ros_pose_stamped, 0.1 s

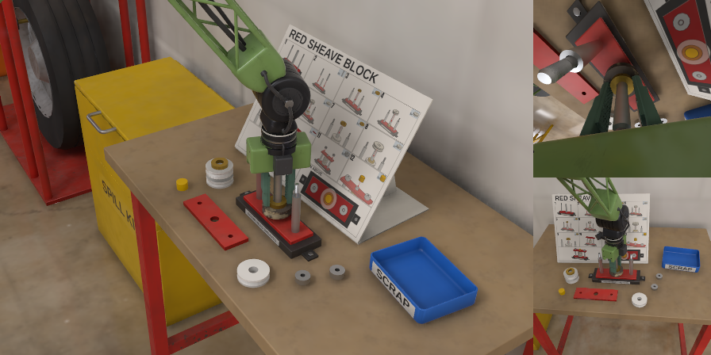R 916 -66 55, 0 0 -100, 99 -14 0, 33. Base. Camera 521 -1070 857, 29 77 -57, 94 -34 1
pose: {position: {x: 0.9165, y: -0.0663, z: 0.0551}, orientation: {x: -0.754, y: -0.657, z: 0.000, w: 0.002}}
gripper: {position: 0.0331}
base: {forward: 0.0000, left: 0.0000, turn_left: 0.000}

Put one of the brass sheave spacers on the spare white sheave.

pose: {position: {x: 0.9160, y: -0.0660, z: 0.0552}, orientation: {x: -0.753, y: -0.658, z: 0.000, w: 0.001}}
gripper: {position: 0.0014}
base: {forward: -0.0001, left: 0.0001, turn_left: 0.000}
